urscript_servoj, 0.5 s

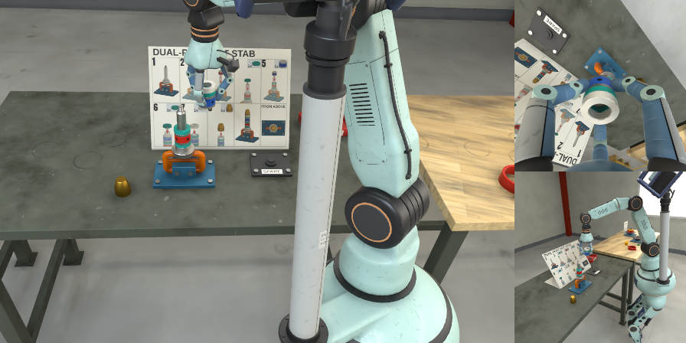R joints -19 13 90 -3 71 -58, 453 151 284, 0 -1 -100, 21 98 -1, 34, tips 0 -25 146, 22 13 146, -22 12 146. Torso joints 287. Base. Camera -403 528 849, 65 -40 -65, -49 -87 6
servoj([-0.3328, 0.2245, 1.5666, -0.0474, 1.2390, -1.0117])
rq_move(194)
set_thumb([0.000, -0.025, 0.146])
set_index([0.022, 0.013, 0.146])
set_middle([-0.022, 0.012, 0.146])
set_torso([0.287])
set_base([0.000, 0.000, 0.0000])

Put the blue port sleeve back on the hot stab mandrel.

servoj([-0.3690, 0.4256, 1.2860, -0.0493, 1.3163, -0.9785])
rq_move(221)
set_thumb([0.000, -0.003, 0.135])
set_index([-0.005, -0.004, 0.129])
set_middle([0.007, -0.005, 0.128])
set_base([0.000, 0.000, -0.0001])
